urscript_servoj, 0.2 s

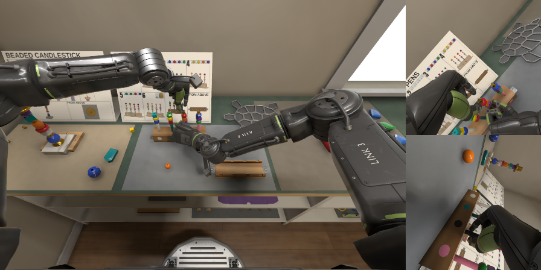R joints 86 13 -123 99 -15 -47 43, 547 72 64, 91 0 -41, 0 100 0, 3, tips 11 35 124, 17 60 126, 6 46 63, -10 43 56, -22 42 51. L joints 99 33 -99 99 67 -62 57, 552 72 178, 0 0 -100, -95 31 0, 10, tips 15 -29 124, 15 -65 125, 6 -44 74, -10 -40 66, -21 -39 59. Torso joints 399. Base. Head 0 50. Camera 101 1 561, 64 0 -77, 0 -100 0
servoj([1.4982, 0.2329, -2.1496, 1.7201, -0.2583, -0.8158, 0.7470]) # right
rq_move(248) # right
set_thumb([0.011, 0.035, 0.124]) # right
set_index([0.017, 0.060, 0.126]) # right
set_middle([0.006, 0.046, 0.063]) # right
set_ring([-0.010, 0.043, 0.056]) # right
set_little([-0.022, 0.042, 0.051]) # right
servoj([1.7355, 0.5754, -1.7265, 1.7332, 1.1631, -1.0734, 0.9898]) # left
rq_move(228) # left
set_thumb([0.015, -0.029, 0.124]) # left
set_index([0.015, -0.065, 0.125]) # left
set_middle([0.006, -0.044, 0.074]) # left
set_ring([-0.010, -0.040, 0.066]) # left
set_little([-0.021, -0.039, 0.059]) # left
set_torso([0.399])
set_base([0.000, 0.000, 0.0000])
set_head([0.0014, 0.8737])

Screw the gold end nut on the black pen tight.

servoj([1.5023, 0.2321, -2.1496, 1.7229, -0.2530, -0.8166, 0.7442]) # right
rq_move(219) # right
set_thumb([0.014, 0.026, 0.124]) # right
set_index([0.015, 0.066, 0.125]) # right
set_middle([0.006, 0.044, 0.068]) # right
set_ring([-0.010, 0.041, 0.060]) # right
set_little([-0.021, 0.039, 0.054]) # right
servoj([1.7368, 0.5762, -1.7262, 1.7371, 1.1618, -1.0750, 0.9928]) # left
set_base([0.000, 0.000, -0.0002])
